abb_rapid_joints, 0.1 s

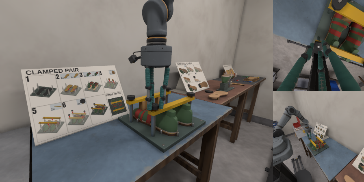R joints -80 67 42 106 -10 36 119, 447 239 146, 0 0 -100, 91 -42 0, 35. Torso joints 836. Base. Camera 147 557 311, 76 -60 -26, -62 -79 0
MoveAbsJ [-80.4,67.3,42.4,106.1,-9.5,36.5,118.7], vmax, fine, tool0;
g_MoveTo 34.7;
Set_torso [836.4];
Set_base [0.0,0.0,0.0];

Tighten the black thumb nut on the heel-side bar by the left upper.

MoveAbsJ [-83.8,71.2,43.9,103.2,-10.0,38.2,132.2], vmax, fine, tool0;
g_MoveTo 27.9;
Set_torso [838.2];
Set_base [0.0,0.2,0.0];
